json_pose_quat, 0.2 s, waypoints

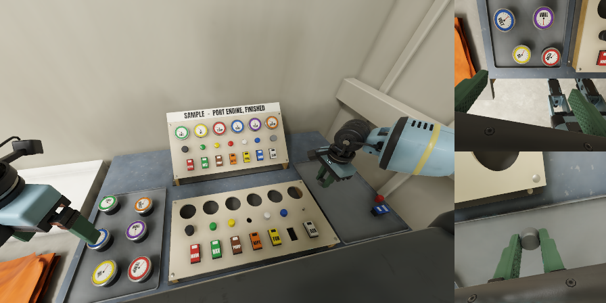R 409 -426 934, 0 -1 -100, 100 4 0, 25. L 286 250 1120, -1 0 -100, -24 -97 1, 110. Base. Head -11 44. Camera 116 -16 1431, 71 -14 -69, -20 -98 0
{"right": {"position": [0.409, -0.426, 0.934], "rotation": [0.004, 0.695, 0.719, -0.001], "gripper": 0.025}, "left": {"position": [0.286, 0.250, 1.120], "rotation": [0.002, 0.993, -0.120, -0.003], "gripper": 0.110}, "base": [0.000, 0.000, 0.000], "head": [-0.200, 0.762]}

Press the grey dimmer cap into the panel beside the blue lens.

{"right": {"position": [0.389, -0.396, 0.959], "rotation": [0.004, 0.737, 0.676, -0.001], "gripper": 0.010}, "left": {"position": [0.287, 0.249, 1.120], "rotation": [0.004, 0.993, -0.121, -0.004]}, "head": [-0.200, 0.761]}
